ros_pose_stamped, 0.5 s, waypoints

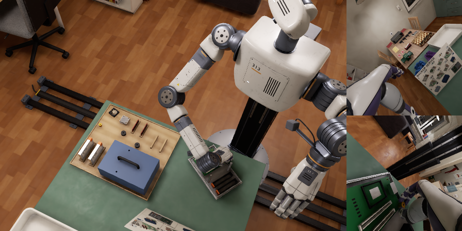R 301 8 37, -12 29 -95, -99 -13 8, 8, tips 13 35 123, 24 57 125, 6 59 124, -10 40 62, -21 39 56. L 523 259 602, 0 0 -100, -100 0 0, 96, tips 15 12 123, 21 -106 124, 4 -106 125, -13 -107 122, -28 -104 102. Base. Camera 954 171 1487, -42 -30 -86, -62 79 3
right_pose: {position: {x: 0.3009, y: 0.0080, z: 0.0367}, orientation: {x: -0.737, y: 0.656, z: 0.144, w: 0.072}}
right_gripper: {position: 0.0084}
right_thumb: {thumb_x: 0.0134, thumb_y: 0.0346, thumb_z: 0.1233}
right_index: {index_x: 0.0239, index_y: 0.0572, index_z: 0.1250}
right_middle: {middle_x: 0.0063, middle_y: 0.0586, middle_z: 0.1240}
right_ring: {ring_x: -0.0096, ring_y: 0.0401, ring_z: 0.0621}
right_little: {little_x: -0.0207, little_y: 0.0393, little_z: 0.0559}
left_pose: {position: {x: 0.5228, y: 0.2589, z: 0.6022}, orientation: {x: 0.707, y: -0.707, z: 0.000, w: 0.000}}
left_gripper: {position: 0.0960}
left_thumb: {thumb_x: 0.0151, thumb_y: 0.0120, thumb_z: 0.1231}
left_index: {index_x: 0.0211, index_y: -0.1057, index_z: 0.1242}
left_middle: {middle_x: 0.0040, middle_y: -0.1062, middle_z: 0.1253}
left_ring: {ring_x: -0.0125, ring_y: -0.1069, ring_z: 0.1215}
left_little: {little_x: -0.0281, little_y: -0.1044, little_z: 0.1022}
base: {forward: 0.0000, left: 0.0000, turn_left: 0.000}

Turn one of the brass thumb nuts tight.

right_pose: {position: {x: 0.2994, y: 0.0068, z: 0.0367}, orientation: {x: -0.564, y: 0.810, z: 0.125, w: 0.105}}
right_gripper: {position: 0.0001}
right_thumb: {thumb_x: 0.0144, thumb_y: 0.0381, thumb_z: 0.1222}
right_index: {index_x: 0.0234, index_y: 0.0553, index_z: 0.1242}
right_middle: {middle_x: 0.0063, middle_y: 0.0570, middle_z: 0.1233}
right_ring: {ring_x: -0.0096, ring_y: 0.0401, ring_z: 0.0595}
right_little: {little_x: -0.0208, little_y: 0.0394, little_z: 0.0533}
left_pose: {position: {x: 0.5229, y: 0.2587, z: 0.6024}, orientation: {x: 0.707, y: -0.707, z: 0.000, w: 0.000}}
base: {forward: 0.0000, left: -0.0002, turn_left: 0.000}
